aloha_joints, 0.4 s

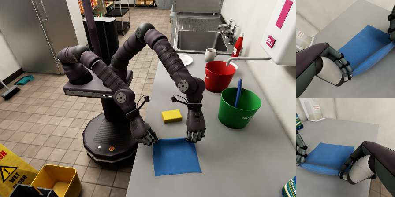R joints -55 77 -1 58 -55 17 101, 566 503 38, -9 58 -81, 99 16 0, 0, tips 16 33 141, 15 48 142, 7 35 79, -9 32 70, -22 32 62. L joints 36 26 -8 77 18 35 -50, 532 658 39, 0 0 -100, -99 -16 0, 0, tips 15 -35 140, 21 -48 142, 4 -45 141, -13 -43 136, -27 -45 121. Torso joints 495. Camera 1064 563 706, -76 -14 -64, -16 99 -2
[0.624, 0.448, -0.135, 1.342, 0.314, 0.610, -0.871, 0.00, 0.015, -0.035, 0.140, 0.021, -0.048, 0.142, 0.004, -0.045, 0.141, -0.013, -0.043, 0.136, -0.027, -0.045, 0.121, -0.956, 1.346, -0.017, 1.014, -0.954, 0.294, 1.769, 0.00, 0.016, 0.033, 0.141, 0.015, 0.048, 0.142, 0.007, 0.035, 0.079, -0.009, 0.032, 0.070, -0.022, 0.032, 0.062, 0.495]

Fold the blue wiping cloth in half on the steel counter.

[0.601, 0.424, -0.148, 1.321, 0.287, 0.652, -0.832, 0.00, 0.016, -0.049, 0.135, 0.020, -0.038, 0.138, 0.004, -0.041, 0.139, -0.013, -0.043, 0.136, -0.027, -0.045, 0.121, -0.934, 1.319, 0.045, 1.001, -0.994, 0.350, 1.758, 0.00, 0.016, 0.044, 0.138, 0.017, 0.038, 0.138, 0.007, 0.035, 0.072, -0.009, 0.033, 0.064, -0.022, 0.033, 0.057, 0.495]
